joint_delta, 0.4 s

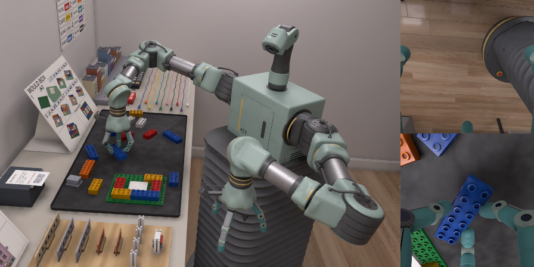R joints 114 64 -124 111 -111 90 10, 434 -372 58, 0 0 -100, -99 -13 0, 36, tips 0 -30 147, 21 13 145, -20 13 145. L joints 92 58 -78 130 -124 124 -60, 372 256 133, 0 0 -100, 0 -100 0, 142, tips 0 82 147, 71 -41 147, -71 -41 147. Torso joints 260. Base. Camera 926 828 843, -52 -71 -48, -83 55 8

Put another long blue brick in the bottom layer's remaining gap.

R499359527541554451285485t500510497i499493499m500494499 L502499501500501502499500 T499 B500500500
